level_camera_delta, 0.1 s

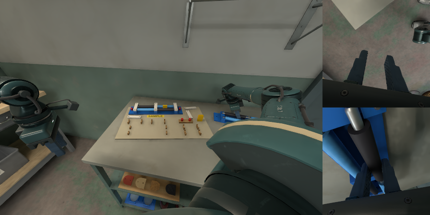R 510 446 560, 53 84 -10, 35 -11 93, 20. L -339 317 223, -1 100 0, 51 0 -86, 30. Base. Head -40 34. Camera 1287, 0 56 83, 100 0 0

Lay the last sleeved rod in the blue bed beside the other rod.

R499508500500500500480 L500500500 B500500500 E500500
